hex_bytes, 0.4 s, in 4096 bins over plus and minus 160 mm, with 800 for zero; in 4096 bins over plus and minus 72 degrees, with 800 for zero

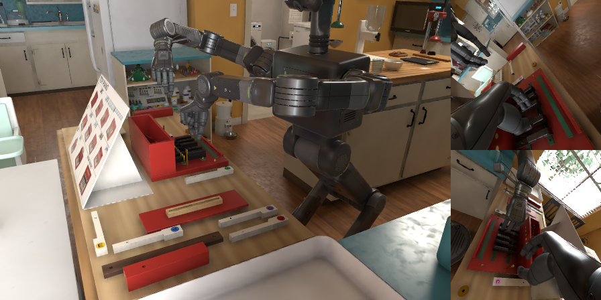R -200 343 1248, 0 100 -1, 11 -1 -99, 22, tips 15 29 124, 23 66 126, 6 65 126, -10 40 66, -21 39 60. L -93 455 1112, -8 100 -3, 51 2 -86, 20, tips 14 -30 125, 24 -64 126, 7 -64 126, -10 -40 66, -21 -39 59. Base. Camera 1416, 0 42 91, 100 -1 0

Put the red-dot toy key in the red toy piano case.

8047FE805800800800C4980080080080080080080080080080080080080080080080FA9F7E67FF7DB808A7880A85B8008017A87FF8007A6800800800800800800800800800800
